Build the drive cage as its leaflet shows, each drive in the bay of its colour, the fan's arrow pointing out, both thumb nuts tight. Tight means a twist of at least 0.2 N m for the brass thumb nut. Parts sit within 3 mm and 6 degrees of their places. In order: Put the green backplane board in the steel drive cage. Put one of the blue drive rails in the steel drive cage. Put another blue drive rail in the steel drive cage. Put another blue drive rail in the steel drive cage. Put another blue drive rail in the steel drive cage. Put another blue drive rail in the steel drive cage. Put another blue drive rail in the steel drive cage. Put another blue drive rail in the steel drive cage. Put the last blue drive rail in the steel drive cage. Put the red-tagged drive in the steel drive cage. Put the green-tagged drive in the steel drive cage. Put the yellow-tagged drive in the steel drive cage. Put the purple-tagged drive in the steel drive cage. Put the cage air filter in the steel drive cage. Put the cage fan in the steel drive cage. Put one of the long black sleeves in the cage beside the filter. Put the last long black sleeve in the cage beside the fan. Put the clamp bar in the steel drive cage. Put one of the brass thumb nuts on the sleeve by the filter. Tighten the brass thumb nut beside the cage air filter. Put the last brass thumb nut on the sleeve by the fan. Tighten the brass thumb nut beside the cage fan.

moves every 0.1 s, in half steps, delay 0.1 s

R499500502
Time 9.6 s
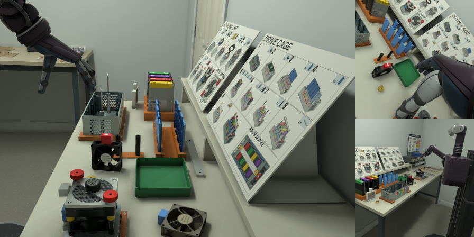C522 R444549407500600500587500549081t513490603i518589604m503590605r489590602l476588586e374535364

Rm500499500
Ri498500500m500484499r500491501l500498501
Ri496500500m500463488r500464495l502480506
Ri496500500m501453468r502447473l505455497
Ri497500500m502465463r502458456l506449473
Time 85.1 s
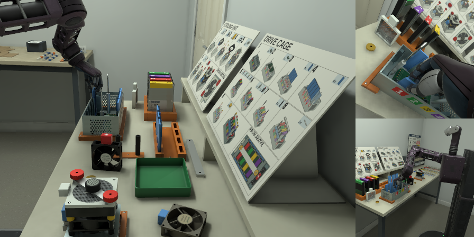C522 R424587530500600499600500505005t512531605i521547606m505549606r491535548l482534544e424510475

Rt500494499i499506500m500504500r500499505l500499503
hold
Rt501500500r500500503
Rt500501500r500500502l500500501
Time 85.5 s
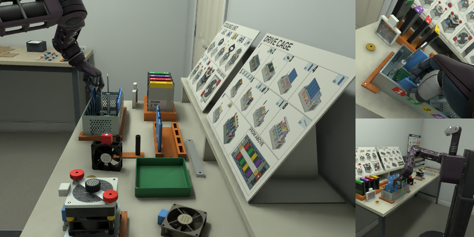C522 R424587530500600499600500505017t513525604i520554606m505554605r492534554l482533547e424510475

Rr500500502l500500501
Rl500500501
Rr500500502l500500501
Rr500500501l501500501
R498488499l501500501
R498466499
R504450495l500500501e500462487
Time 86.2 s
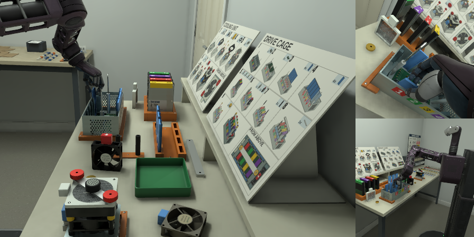C522 R424586530500600499600500505016t513525604i520554606m505554605r492534555l482533549e424508474

R518446486e505456476
R536458475t500499500e519470460
R555478462500498500500e525474450
R573492452e521464446
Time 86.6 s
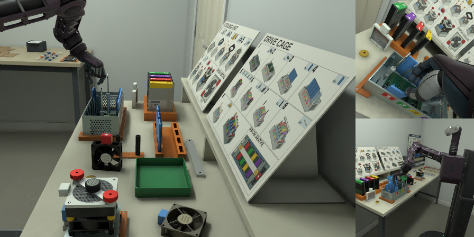C522 R431576526500600499600500505017t512525604i520554606m505554605r492534555l482533550e427502467

R585498445501498503500e524470438
R592498439501498503500e535494424
R596498437e542510416
R595500434500498500500e535512421
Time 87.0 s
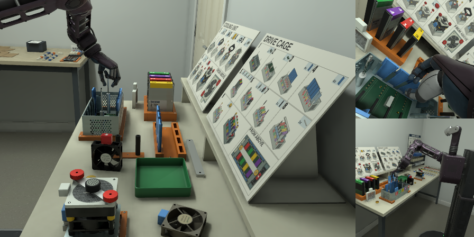C522 R447576516498600499600502507017t512524604i520554606m505554605r492534555l482533550e433499453

R596498437500496500500e526506426
R592498439e522512429
R592498439500498500500e522524429
R592498439500498500500e522540429
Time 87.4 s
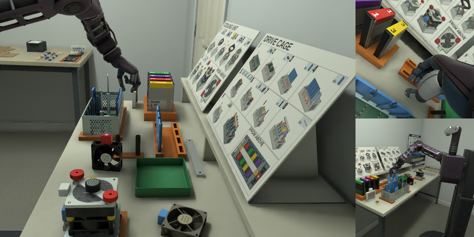C522 R469576501498600499600502509017t512524604i520554606m505554605r492534555l482533550e438502438

R590498438500498500500
R581498445500498500500
R565498455500498500500
R545504470
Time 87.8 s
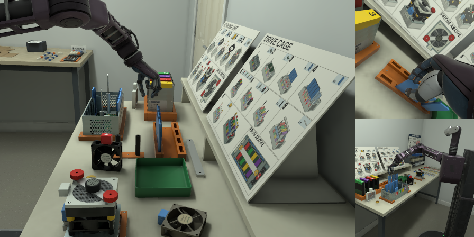C522 R484576491497600499599503510017t512524604i520554606m505554605r492534555l482533550e440508428

R527514484
R512516493
hold
hold
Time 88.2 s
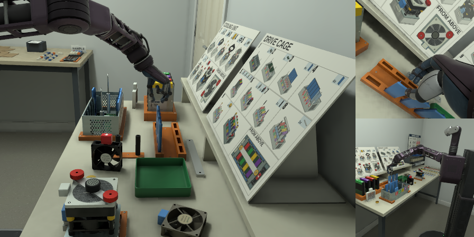C522 R490579488497600499599503511017t512524604i520554606m505554605r492534555l482533550e441510427

hold
R497498501
hold
R496506503
R498520504499502502500
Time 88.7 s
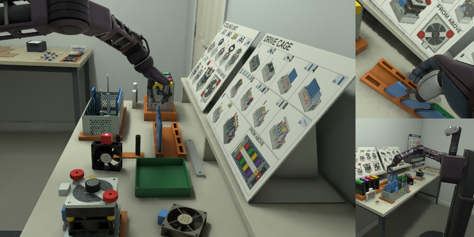C522 R490579488497600499599503511017t512524604i520554606m505554605r492534555l482533550e441510427

R498530504
R498532504
R496528503t500505500i500494500m500494500
R497520501
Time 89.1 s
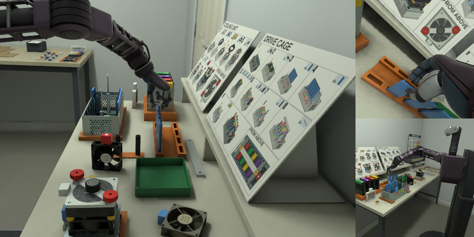C522 R490585488496600499599504510017t512524604i520554606m505554605r492534555l482533550e442514429

R497512501t500505500i500494500m500494500
Rt500504500i500493500m500494500
Rt500504500i500494500m500494500
Rt500504500i500494499
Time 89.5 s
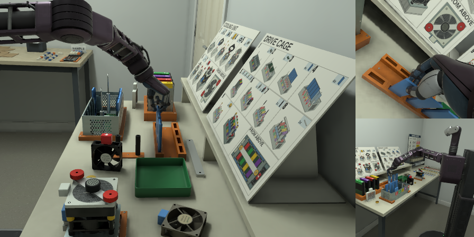C522 R490587488496600499599504510002t513530605i520545606m506545606r492534555l482533550e442515429

Rt500503499m500498499
R498494499t501508497i499496498m499497497r500500498l500500499
R498474499t501509496l501500498
R497448501t501510497i499495498m499495498r500500497
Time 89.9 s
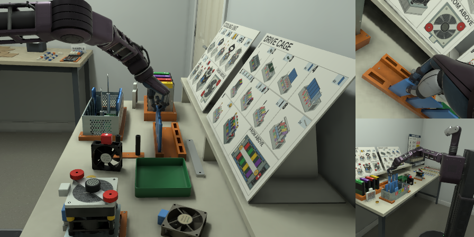C522 R490587488496600499599504510001t513530605i520543606m505544605r492534554l482533549e442514428

R492418503l501500498
R484398506
R469392514r500500498l500500498e486442491
R449402525501502498500e483438499
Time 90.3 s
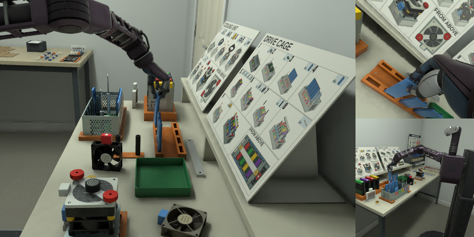C522 R487567489496600499599504510000t512531605i521543606m505544606r492534552l482533547e440505426

R424426535
R407450543499502497500r500501498l500501498
R396472549499502497500e478448538
R391488549499504497500e472444551
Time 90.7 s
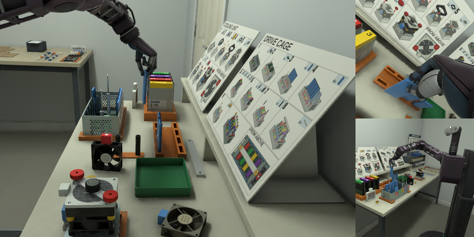C522 R471556497499600500600501508000t512531605i521543605m505544606r492534550l482534544e436494430

R389498550499504497500e465442561
R390500550499504497500r500501499e458444571
R391500549499504497500e451448577
R393500549499504497500e455464574
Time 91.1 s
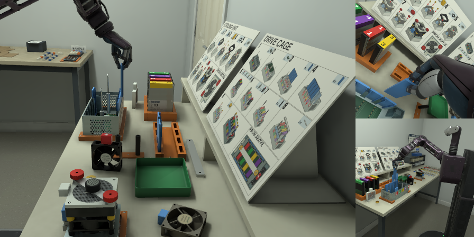C522 R452556506501600500600499506000t512531605i521543605m505544606r492535549l482534544e428483444

R397500547501502498500e456474570
R405502542501502498500e447470570
R420516535501502498500e452482566
R438530529
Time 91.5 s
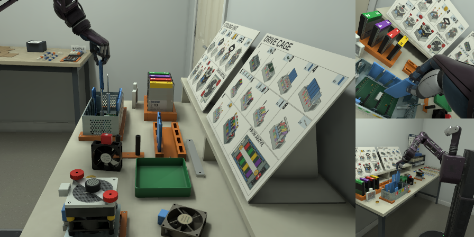C522 R432556514503600500600497504000t512531605i521543605m505544606r492535548l482534544e418478458

R463542518500500500500e499528539
R483544508e518540524
R495530502e517530510
Re509516504
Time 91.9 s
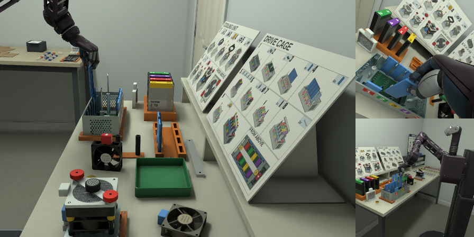C522 R426565517503600500600497503000t512531605i521543605m505544606r492535548l482534544e419484464

hold
hold
hold
hold
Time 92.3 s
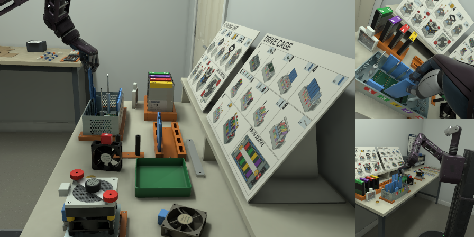C522 R426565518503600500600497504000t512531605i521543605m505544606r492535548l482534544e420484463

hold
R501500498
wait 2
R497498501
R497498501
hold
R497500505498502499500
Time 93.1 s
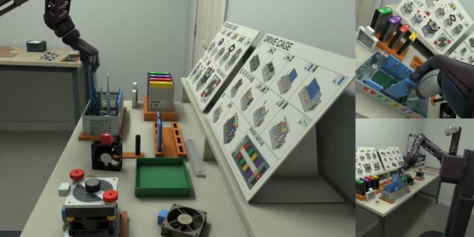C522 R426565517503600500600497504000t512531605i521543605m505544606r492535548l482534544e420484463

R498504514493502501500e500514515
R497508516492502503500e505524518
R498512510e511526510
R499512502e512522503
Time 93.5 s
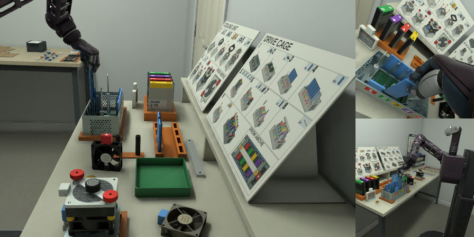C522 R426566520502600496600498502000t512531605i521543605m505544606r492535548l482534544e421488466

R498512499e513522501
R497508501e511516501
R497504501
hold
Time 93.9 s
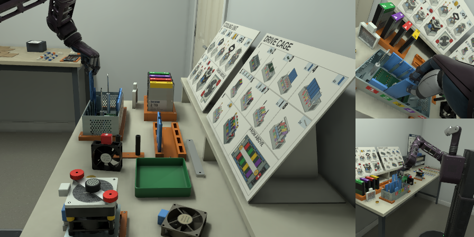C522 R426568520502600496600498502000t512531605i521543605m505544606r492535548l482534544e423491466

hold
R498516499
R498536499
R498552499e511542514
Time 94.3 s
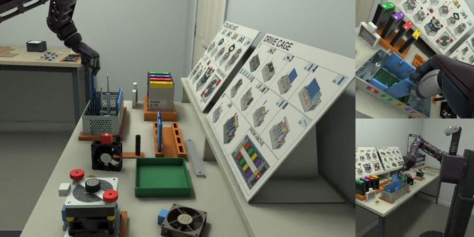C522 R426570519502600496600498502000t512531605i521543605m505544606r492535548l482534544e423493467

R497558501e514550513
R498560499e514552513
R498556499e509546513
R498544499e507536510
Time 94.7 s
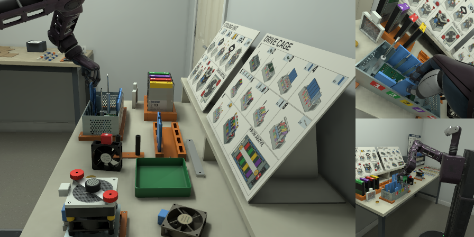C522 R426582519502600496600498502000t512531605i521543605m505544606r492535548l482534544e426503469

R497530501t501507498i498497499m500496498
R498514499t500503499i499499499m500498499
Rt500499500i500501500m500501500
Rt500497500i501503500m500503500
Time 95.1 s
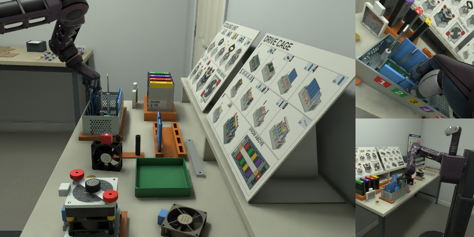C522 R426587519502600496600498502001t512530605i520543605m505545606r492535548l482534544e426506470

Rt500495500i501505500m500505500
Rt500492499i501513500m500509499r500499502l500500502
Rt500497500i499509500r500498503l500499503
Ri499505500m500504500r500499505l500499502
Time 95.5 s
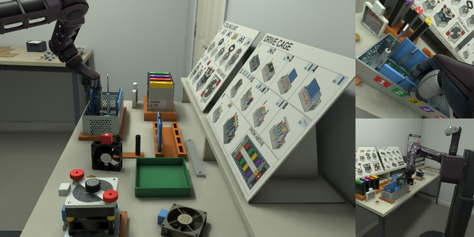C522 R426587519502600496600498502015t512524604i521552605m505552605r492535550l482534545e426506470

Ri499500500m500501500l500500501
Rr500501503l500500501
Rr500500502
Rl500500501
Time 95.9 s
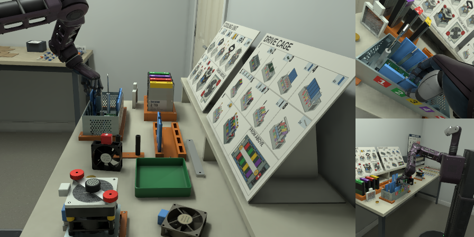C522 R426587519502600496600498502017t512525605i520554605m505554605r492534554l482533547e426506470

Rl500500501
Rl500500501
R497486501l501499502
R497464501
R505450494e497458483
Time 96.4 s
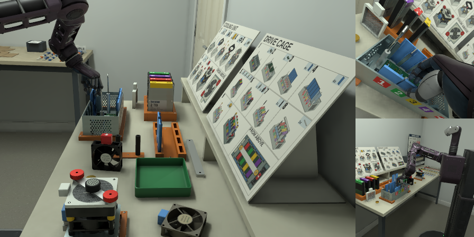C522 R426584519502600496600498502017t512525605i520554605m505554605r492534555l482533549e426504469

R518448484l500500501e494442475
R538458471e495438464
R557476458501498503500e508456451
R574492446e525476432
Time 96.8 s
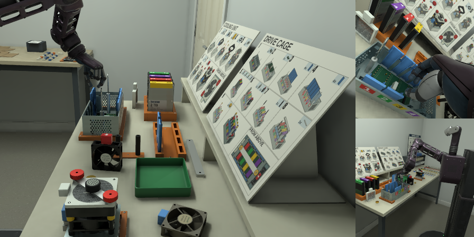C522 R433576514502600497600499503017t512525605i520554605m505554605r492534555l482533550e426493462

R587498437501496503500e535492419
R593498433502496501500e536500413
R594498431502496501500
R594498431502496501500e537528402
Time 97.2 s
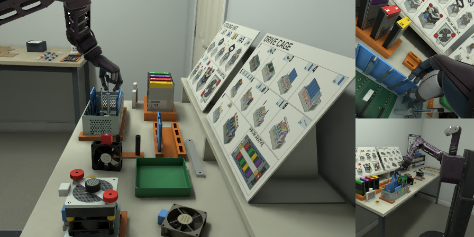C522 R454576499500600498600500506017t512525605i520554605m505554605r492534555l482533550e433493445

R593498433501496503500e536542395
R594500431501496503500e529550395
R594500431502496501500e520550406
R593498433e512548417
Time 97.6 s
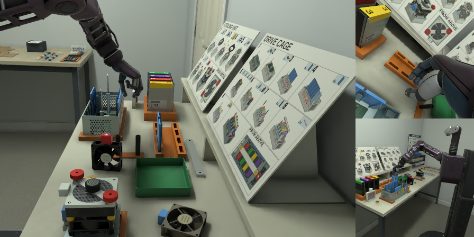C522 R473576485498600499600502509017t512525605i520554605m505554605r492534555l482533550e439502425

R589498436502496501500e507548428
R581498441e502536444
R568498450e500524462
R547502465500498500500e499516478
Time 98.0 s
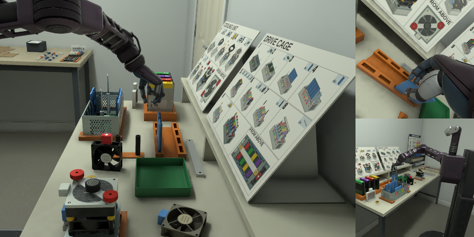C522 R488576475497600499599503510017t512525605i520554605m505554605r492534555l482533550e440509413

R527514480e501514489
R511516490
hold
hold
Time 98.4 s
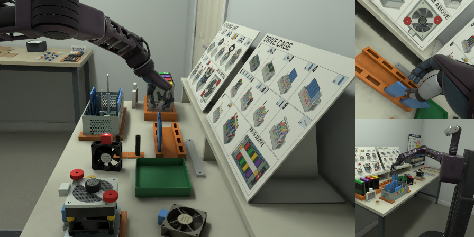C522 R492579472496600499599504511017t512525605i520554605m505554605r492534555l482533550e440511412

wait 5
R496498503
hold
hold
hold
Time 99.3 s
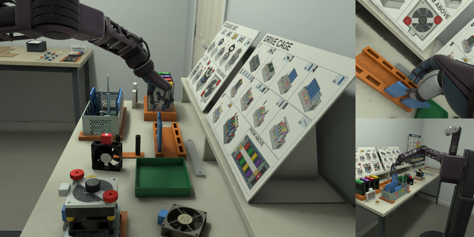C522 R491579472497600499599503511017t512525605i520554605m505554605r492534555l482533550e440511412

R498512504500502500500
R500526504
R500534504500502500500
R499532502t500506500i500494500m500495500
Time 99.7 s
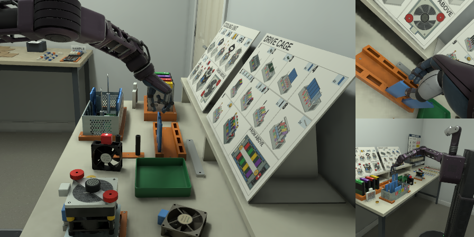C522 R492583473496600499599504510017t512525605i520554605m505554605r492534555l482533550e441514414

R497524501
R496516500i500494500m500495500
R497508501t500505500i500494500m500495500
R497502501t500505500i500494500m500495500
